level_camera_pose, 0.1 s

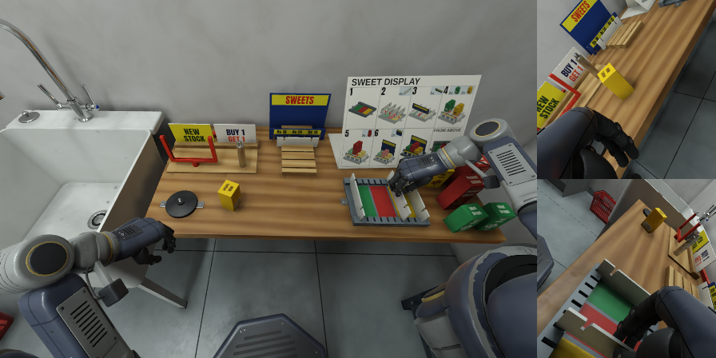R 392 550 387, -5 100 2, -100 -5 3, 0, tips 15 38 124, 24 53 125, 6 53 125, -10 42 56, -22 41 51. L -246 513 188, 0 100 1, -51 0 -86, 14, tips 15 -32 124, 24 -61 126, 7 -60 125, -10 -40 66, -22 -40 59. Base. Camera 615, 0 78 62, 100 0 0
R598638347495600502400495503000t500500500i500500500m500500500r500500500l500500500 L438628297500600501449500414014t500500500i500500500m500500500r500500500l500500500 B500500500

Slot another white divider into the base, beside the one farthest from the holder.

Rt501510497i499494498m500495498r500499500l501500501
